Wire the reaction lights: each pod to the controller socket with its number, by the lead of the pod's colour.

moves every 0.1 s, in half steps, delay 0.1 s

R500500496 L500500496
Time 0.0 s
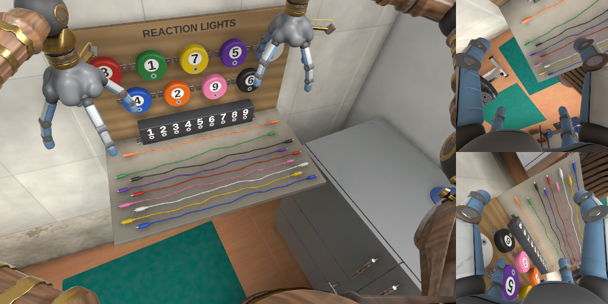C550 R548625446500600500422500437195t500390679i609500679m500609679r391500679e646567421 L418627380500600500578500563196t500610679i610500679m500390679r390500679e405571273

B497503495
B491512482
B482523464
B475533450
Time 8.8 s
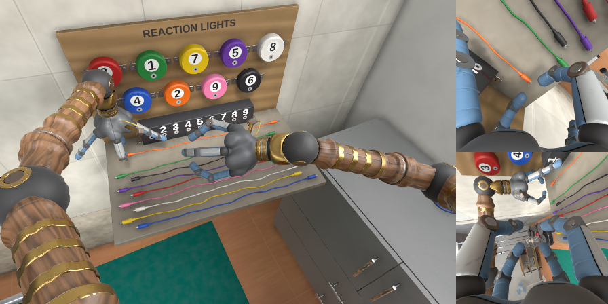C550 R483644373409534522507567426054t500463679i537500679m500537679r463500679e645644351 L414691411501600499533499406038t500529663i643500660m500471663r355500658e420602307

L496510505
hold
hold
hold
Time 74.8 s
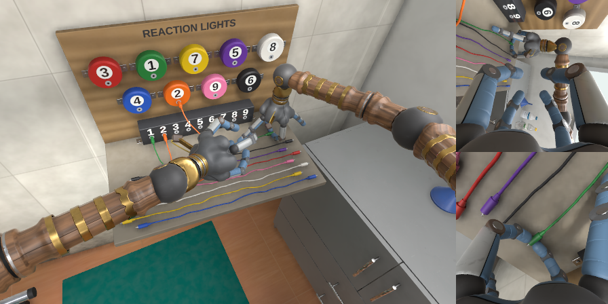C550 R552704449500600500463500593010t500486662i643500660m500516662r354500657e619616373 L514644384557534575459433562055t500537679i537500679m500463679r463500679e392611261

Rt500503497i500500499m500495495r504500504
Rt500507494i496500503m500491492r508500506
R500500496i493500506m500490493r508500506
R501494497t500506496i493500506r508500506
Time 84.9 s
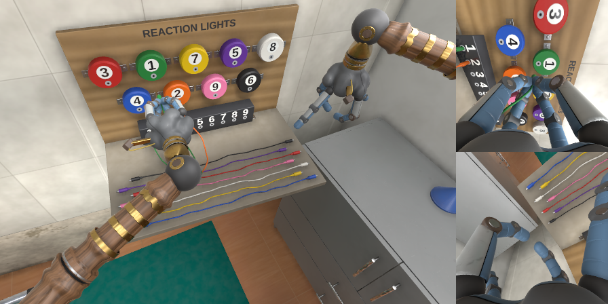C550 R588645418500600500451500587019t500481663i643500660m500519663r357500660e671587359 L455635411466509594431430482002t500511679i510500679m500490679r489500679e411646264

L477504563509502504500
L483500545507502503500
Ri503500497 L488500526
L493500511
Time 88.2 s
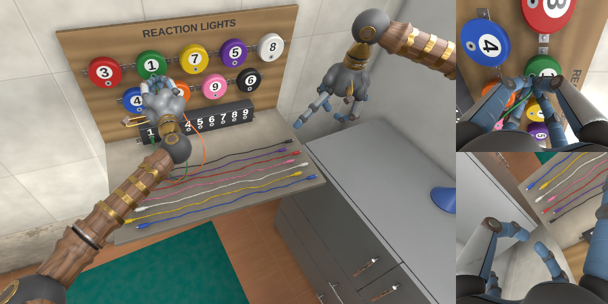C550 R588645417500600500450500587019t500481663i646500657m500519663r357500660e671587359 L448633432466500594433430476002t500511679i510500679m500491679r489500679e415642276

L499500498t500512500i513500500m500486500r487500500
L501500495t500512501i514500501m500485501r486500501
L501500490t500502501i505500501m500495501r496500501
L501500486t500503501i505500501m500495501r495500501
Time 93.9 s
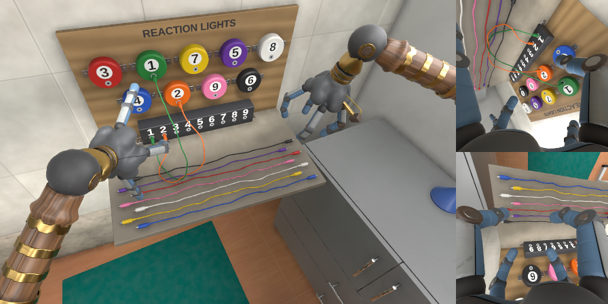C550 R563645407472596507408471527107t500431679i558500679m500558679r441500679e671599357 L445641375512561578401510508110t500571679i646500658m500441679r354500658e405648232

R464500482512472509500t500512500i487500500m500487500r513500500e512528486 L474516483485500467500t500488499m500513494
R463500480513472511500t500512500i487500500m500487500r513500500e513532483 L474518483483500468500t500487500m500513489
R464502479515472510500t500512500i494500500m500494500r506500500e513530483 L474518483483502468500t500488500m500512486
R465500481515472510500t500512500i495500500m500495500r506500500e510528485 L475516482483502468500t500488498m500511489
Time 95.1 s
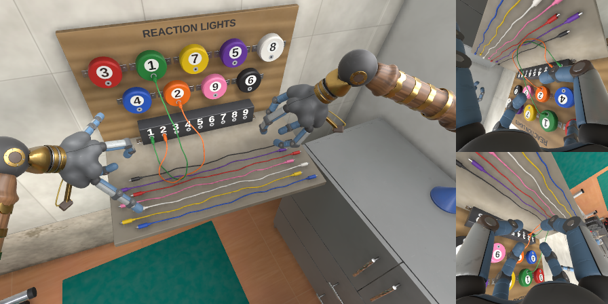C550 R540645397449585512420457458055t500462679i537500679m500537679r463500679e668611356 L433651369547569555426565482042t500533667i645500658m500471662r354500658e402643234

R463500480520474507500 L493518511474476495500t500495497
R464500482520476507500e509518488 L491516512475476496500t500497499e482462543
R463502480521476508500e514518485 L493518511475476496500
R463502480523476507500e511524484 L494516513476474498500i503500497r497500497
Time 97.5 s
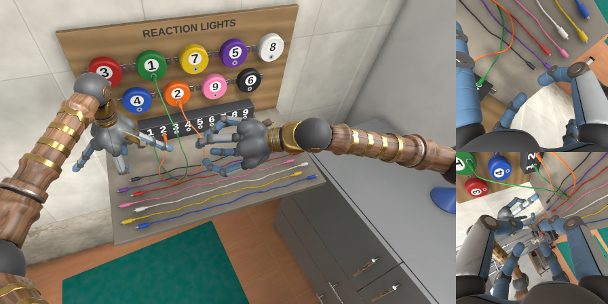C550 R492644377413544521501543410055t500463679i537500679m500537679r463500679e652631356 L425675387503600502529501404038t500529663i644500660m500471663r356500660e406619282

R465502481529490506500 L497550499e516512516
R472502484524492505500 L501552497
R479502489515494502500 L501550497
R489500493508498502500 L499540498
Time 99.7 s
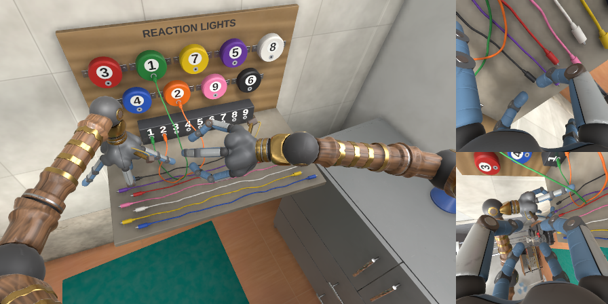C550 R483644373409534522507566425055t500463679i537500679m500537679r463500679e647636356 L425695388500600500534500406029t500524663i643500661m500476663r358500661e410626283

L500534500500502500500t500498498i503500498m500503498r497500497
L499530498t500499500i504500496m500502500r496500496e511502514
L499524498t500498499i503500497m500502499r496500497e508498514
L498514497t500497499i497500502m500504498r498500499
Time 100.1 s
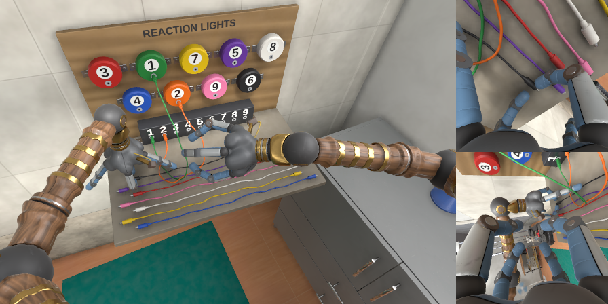C550 R483644373409534522507566425055t500463679i537500679m500537679r463500679e647636356 L425702389500600500533500406023t500521662i644500660m500479662r358500662e411629284

L499508498t500495497i492500506m500507496r504500503
L499504498t500501501i501500499m500500501r498500498
Lt500499500i499500501m500501500r498500498
Lt500503503i503500498m500497503r495500496
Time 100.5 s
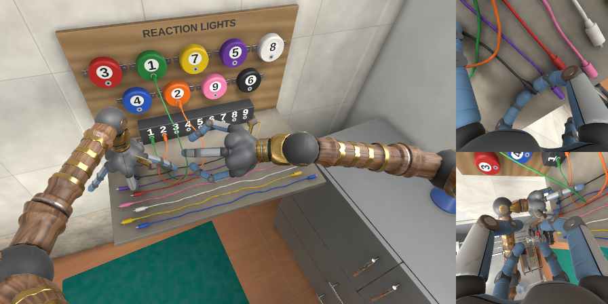C550 R483644372408534522507566425055t500463679i537500679m500537679r463500679e647636356 L425704389501600500533500406014t500517661i643500659m500484660r361500664e412629284

Li503500498m500498502r495500496
Lt500503503i503500497
Li500500499r497500497
Lt500497501m500503501r498500498
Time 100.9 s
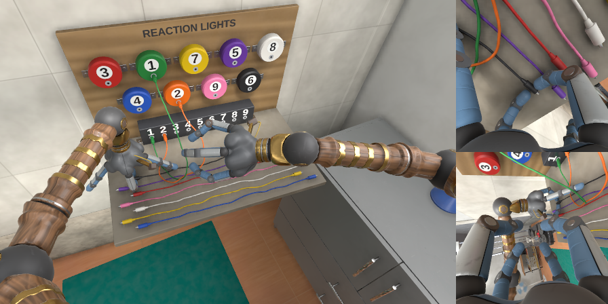C550 R483644373409534522507566425055t500463679i537500679m500537679r463500679e647636356 L425704389501600500533500406017t500518662i646500657m500482662r356500659e411629284

Lt500496501i502500498
Lt500496501m500504501
Lt500495500m500505500
Lt500500501m501500500
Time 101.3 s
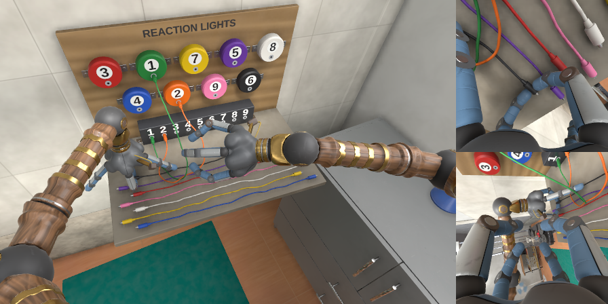C550 R483644372408534522507566425055t500463679i537500679m500537679r463500679e647636356 L425704389501600500533500406011t500515663i643500660m500485663r354500658e411629284

L498506497t500497498i501500499m500505497r502500502
Lt500494495i498500502m500510493r507500506
Lt500492494i493500506m500513491
L498502497i490500508r508500506
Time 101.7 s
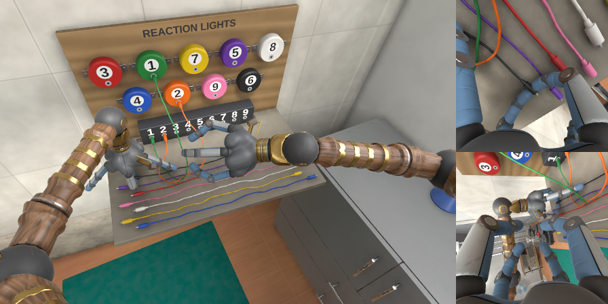C550 R483644373409534522507566425055t500463679i537500679m500537679r463500679e647636356 L425704389501600500533500406008t500513662i643500660m500486662r356500660e411629284

L498498497r508500506
L498486497i490500508r508500506
L498470497i490500507r508500505
L501452497i492500505r508500505
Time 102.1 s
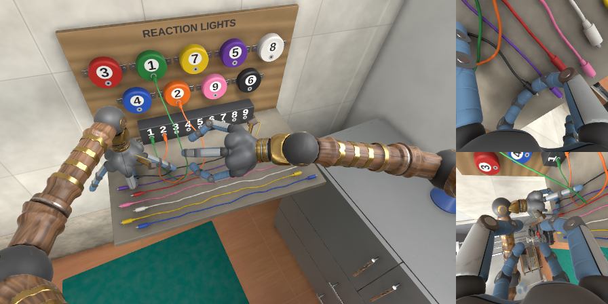C550 R483644373409534522507566425055t500463679i537500679m500537679r463500679e647636356 L425702388501600500533500406007t500513662i637500665m500487662r366500667e411629283

L502436496500504500500i496500503r508500505
L512424493500510496500i493500504r508500505e491462517
L525420487498520492500e491458517
L535420484499528491500i499500500e494462517
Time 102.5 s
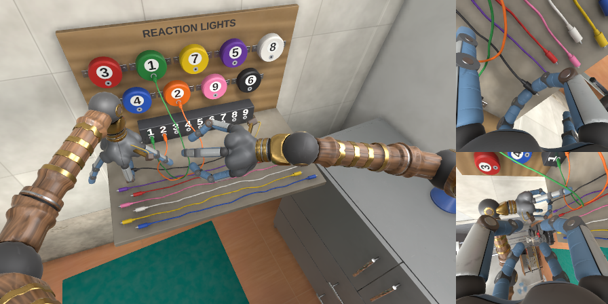C550 R483644373408534522507566425055t500463679i537500679m500537679r463500679e647636356 L426689388502600500530500405007t500513662i630500671m500487662r376500673e408624283

L543422482498532489500e497464518
L544420481499534487500
L544420481499536487500
L543434482499534487500e501464521
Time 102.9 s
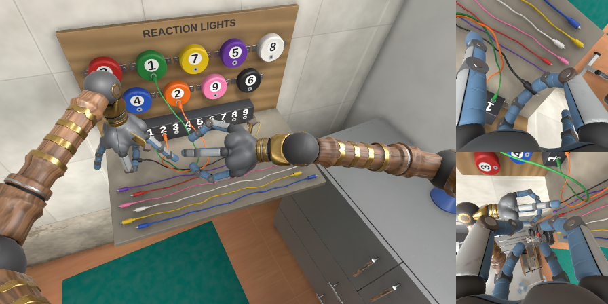C550 R483644373408534522507566425055t500463679i537500679m500537679r463500679e647636356 L436671384509600499507498400007t500513662i622500675m500487662r379500675e405617283

L542458484501534486500e498458520
L533488489502530487500e501470518
L524514493501522490500
L513520495500512493500
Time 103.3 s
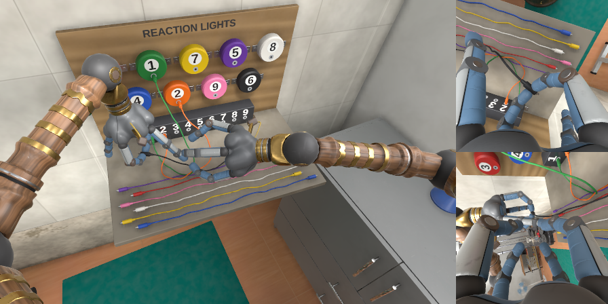C550 R483644373408534522507566425055t500463679i537500679m500537679r463500679e647636356 L444661382516599497484499401007t500513662i622500675m500487662r379500675e403611283

L505512497
hold
hold
hold
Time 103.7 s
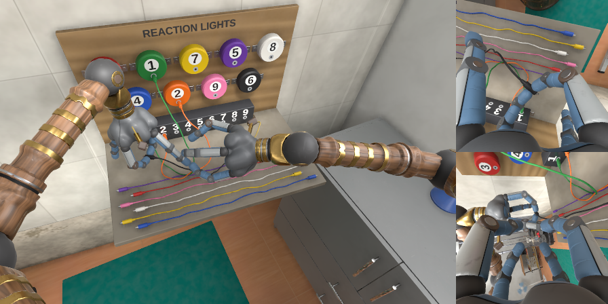C550 R483644373409534522507566425055t500463679i537500679m500537679r463500679e647636356 L447664381519598495477500403007t500513662i622500675m500487662r379500675e404612283

hold
hold
R482508501
R464514505t500502500i497500500m500497500r503500500
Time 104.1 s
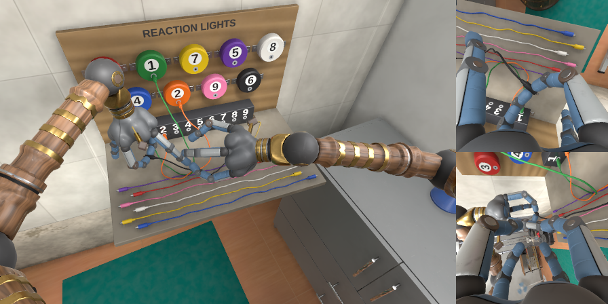C550 R482644373409534522507566425055t500463679i537500679m500537679r463500679e647636356 L447664381519598495477500403007t500513662i622500675m500487662r379500675e404612283

R439520511502500499500t500508500i491500500m500491500r509500500
R420526515t500511500i488500500m500488500r512500500
R414532516t500511500i489500500m500489500r511500500
R420532515t500503499i494500498m500494498r506500498
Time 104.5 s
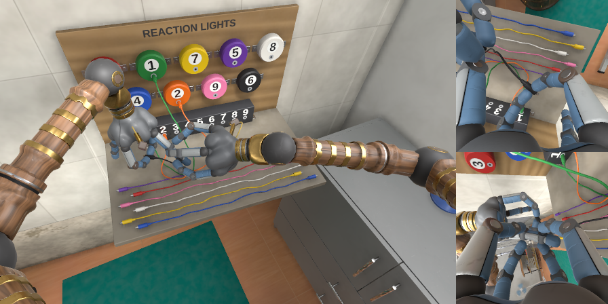C550 R468649376409535521508566426037t500472679i528500679m500528679r472500679e635638359 L447664381519598495477500403007t500513662i622500675m500487662r379500675e404612283

R441534510t500501500i498500499m500498499r503500499
R461536505t500501500i498500499m500498499r502500499
R474534504t500505499i494500498m500494498r506500498e495522487
R482530501t500503500i499500501m500499501r501500501
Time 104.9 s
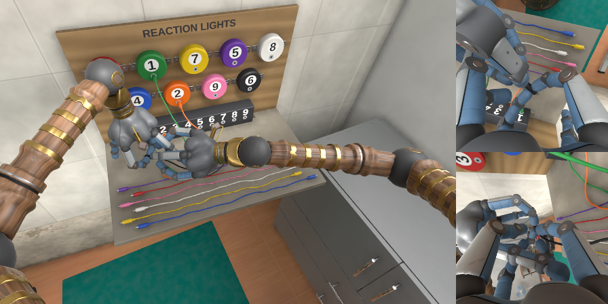C550 R457656379409534521508566426029t500475679i524500678m500524678r477500678e622640360 L447664381519598495477500403007t500513662i622500675m500487662r379500675e404612283

R487522498t500502499i498500499m500498499r503500499
R495514499t500499501i502500502m500502502r497500502
Ri502500501m500502501r498500501
R498502497
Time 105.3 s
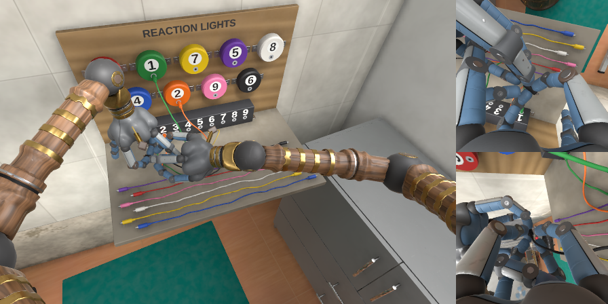C550 R455661379409534522507567426025t500477678i522500678m500522678r478500678e620644359 L447664381519598495477500403007t500513662i622500675m500487662r379500675e404612283

hold
Rt500505500i495500500m500495500r505500500
hold
Rt500505500i495500500m500495500r506500500
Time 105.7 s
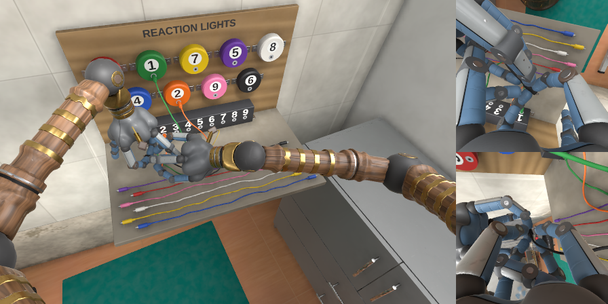C550 R455661379409534522507567426023t500479679i521500679m500521679r479500679e620644358 L447664381519598496477500403007t500513662i622500675m500487662r379500675e404612283

Rt500505500i494500500m500494500r506500500
Rt500505500i495500500m500495500r506500500
Rt500505500i494500500m500494500r506500500
Rt500505500i494500500m500494500r506500500
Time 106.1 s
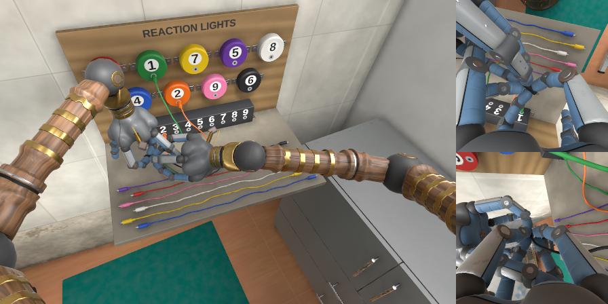C550 R455661379409534522507567426010t500485679i515500679m500515679r486500680e620644358 L447664381519598495477500403007t500513662i622500675m500487662r379500675e404612283

Rt500505500i494500500m500494500r506500500
Rt500500499i493500499m500493499r503500499
R496502498t500503498i495500497m500495497r506500497
Rt500508496i489500494m500489494r512500494
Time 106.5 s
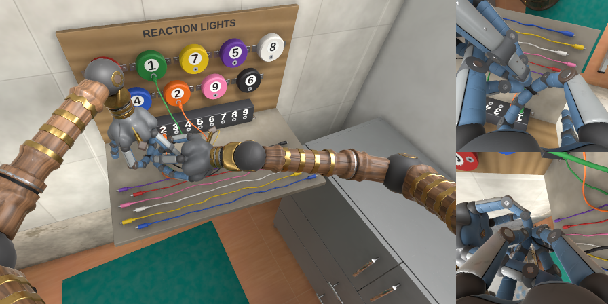C550 R455660379409534522507567426004t500487680i511500681m500511681r488500681e620644358 L447664381519598496477500403007t500513662i622500675m499487662r379500675e404612283

Rt500509496i489501493m500489493r513500493
Rm500489494
R496502498
hold
R496502498t500508496i488500493r513500493
Rt500509496i487500493m500487493
Rt500510495i486500492m500486492r515500492
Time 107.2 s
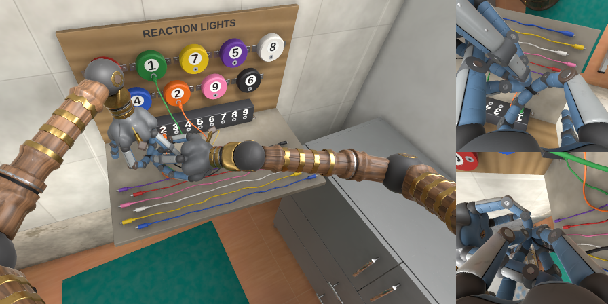C550 R454661379409534522507567426002t500489679i511500680m500510680r490500680e620644358 L447664381519598495477500403007t500513662i622500675m499487662r379500675e404612283

Ri485500492r516499491
hold
hold
Ri485500491 Lt500496497i504500498m501506496
Lt500500501i501500500m500501500
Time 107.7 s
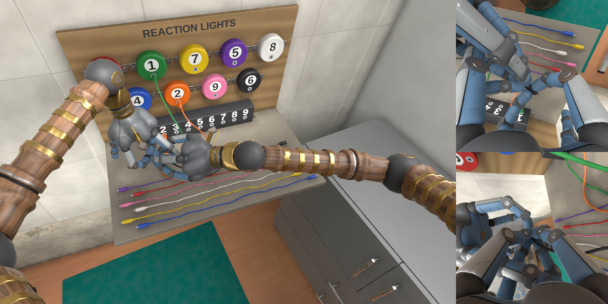C550 R454660379409534522507567426001t500489679i511500680m500510680r490501680e620644358 L447664381519598495477500403007t500513662i622500675m499487662r379500675e404612283

Lt500501500m500499500
Lt500502499m500499499
Rt500508495i487500492m500487492r514499492 Lt500502499m500498499
Rt500507496i489500494m500489494r512499493 Lt500503500i503500498m500497500r498500499
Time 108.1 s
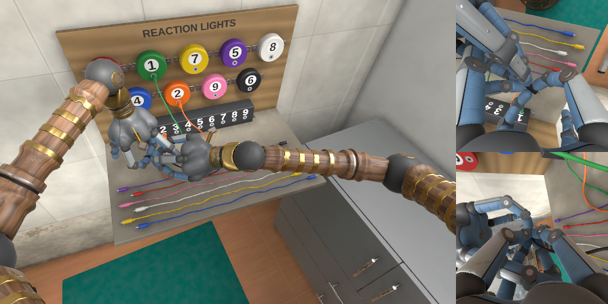C550 R454661379409534522507567426001t500489679i511500680m500510680r490501680e620644358 L447664381519598495477500403010t500515663i622500676m499485662r379500675e404612283

Lt500504500i510500494m501496500r490500494
Lt500503500i511500493r486500491
Li516500489m501498500r486500491
Li511500492m500498501r487500490
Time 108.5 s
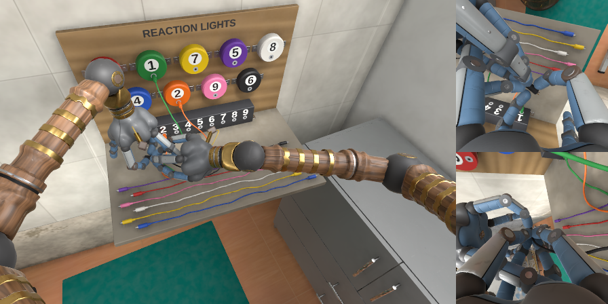C550 R454661379409534522507567426002t500489679i511500680m500510680r490501680e619644359 L447664381519598495477500403018t500519662i627500673m500482662r371500671e404612283

L495500499i514500489m500499501r489500491
L486496499i513500489r495500496
L473482502i513500489r497500497
L457466507500500500500i511500490r495500496
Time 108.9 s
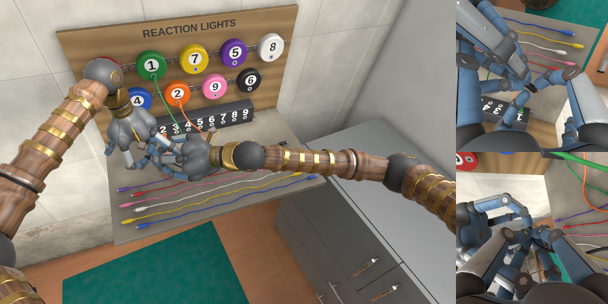C550 R454661379409534522507567426002t500489679i511500680m500510680r490501680e620644359 L446664381519598495477500403019t500519662i635500667m500481663r361500664e404612283

L447448508
L441436507i505500495r496500497e497438523
R504502500499502498500 L442436493500494504500i504500496e484420505
R515506502498508497500 L446452467501484509500i502500498r499500499e474434480
